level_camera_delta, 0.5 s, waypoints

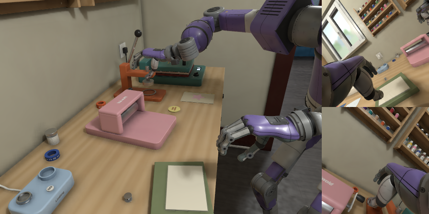R -95 297 892, -53 82 22, -76 -57 31, 49, tips 15 15 124, 21 79 126, 4 79 125, -12 80 122. L 158 346 421, -58 82 2, 81 58 -3, 50, tips 15 -14 124, 21 -79 126, 4 -79 126, -12 -80 122. Camera 1248, -2 47 88, 100 4 0

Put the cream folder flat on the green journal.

done
